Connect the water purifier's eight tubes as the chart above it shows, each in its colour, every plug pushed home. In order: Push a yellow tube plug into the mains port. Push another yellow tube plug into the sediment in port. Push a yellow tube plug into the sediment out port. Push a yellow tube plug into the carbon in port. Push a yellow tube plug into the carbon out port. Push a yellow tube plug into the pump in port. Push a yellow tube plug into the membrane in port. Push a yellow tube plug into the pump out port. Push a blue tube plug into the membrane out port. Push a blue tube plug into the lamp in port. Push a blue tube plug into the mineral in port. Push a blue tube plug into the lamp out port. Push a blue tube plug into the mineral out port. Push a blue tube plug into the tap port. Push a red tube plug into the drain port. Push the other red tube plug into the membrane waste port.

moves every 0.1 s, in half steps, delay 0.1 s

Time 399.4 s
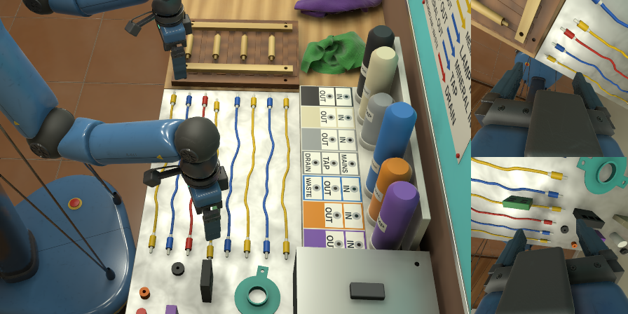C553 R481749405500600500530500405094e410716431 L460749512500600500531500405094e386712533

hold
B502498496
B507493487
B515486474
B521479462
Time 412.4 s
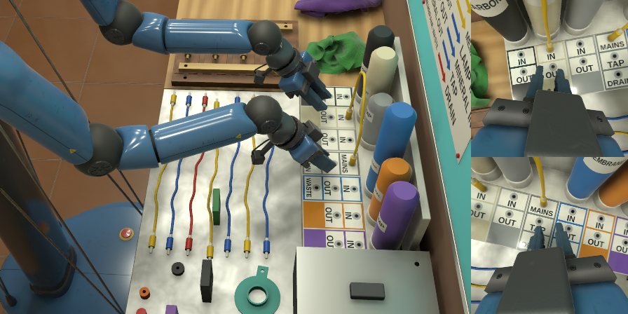C553 R545761444559580508535483408024e434712417 L547760490560580490462518409024e434715509

R441486443464472533500 L446486523537532531500
R438488438464472533500 L444488525536530529500
R436490435464472533500 L440490525539530530500
R436496435464470533500 L440494525539532530500
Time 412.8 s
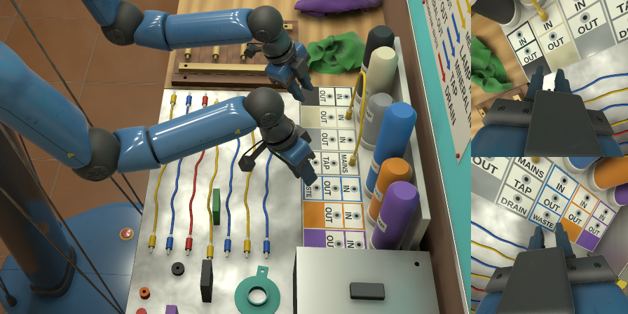C553 R532758432538592496559472424024e432713415 L535758495539592503437529428024e434715508

R436498435464470533500 L440498525537532531500
R437502436464472533500 L440502525537532531500
R438504438466472532500 L442506524539530530500
R438508442464472533500 L443510523539530530500
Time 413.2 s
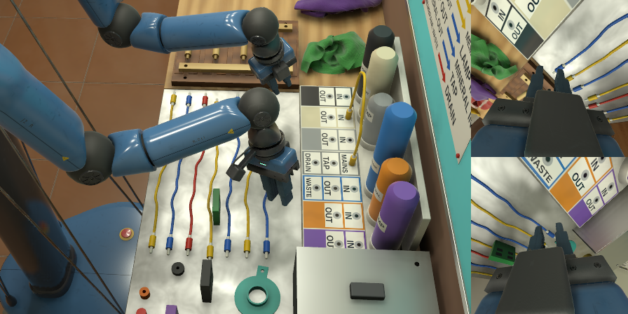C553 R517757418518596477581472448024e430714414 L521757500521595523415529455024e433715507

R442512447464472533500 L447512521537530531500
R447516456464472533500 L452516517536532529500
R454518463466472532500 L459518515536530529500
R468520473468474528500 L469520511535528527500
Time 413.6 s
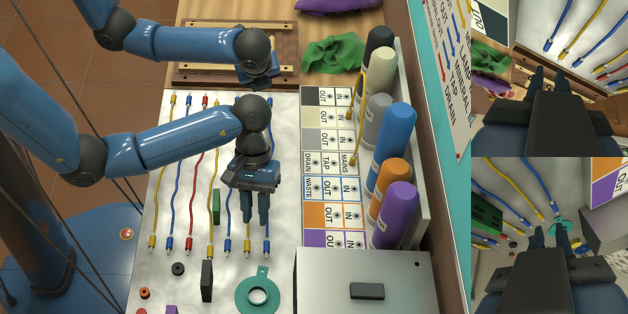C553 R505760407502589454595484474024e427715414 L510761505508589546403517485024e430716505

R479522483472476526500 L480520506530526524500
R489518490477482520500 L488518503524520518500
R495512496483488514500 L497514502518514512500
R499506498491492508500
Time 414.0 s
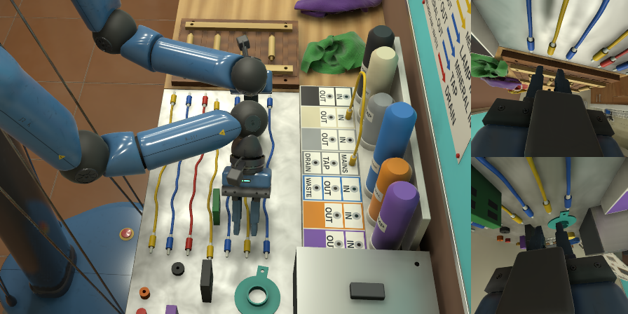C553 R501765403496578437600498491024e426715416 L506765506504578563400502504024e430715502

L500502500501502502500
hold
hold
R503520501 L501518497
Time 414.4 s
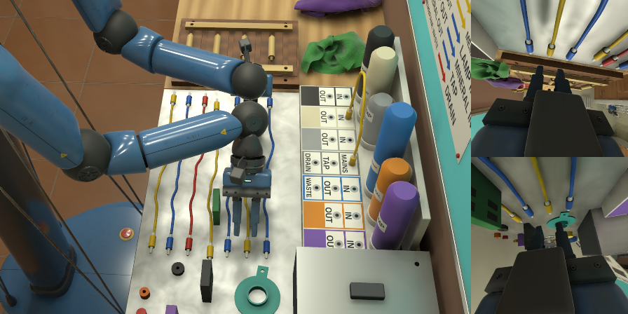C553 R501765403496576435600500494024e427714416 L506765506504577564400500506024e431715502

R504540499 L502538496500498500500
R504542499502500499500 L504542495
R503538501 L503538498
R501530502 L500530500
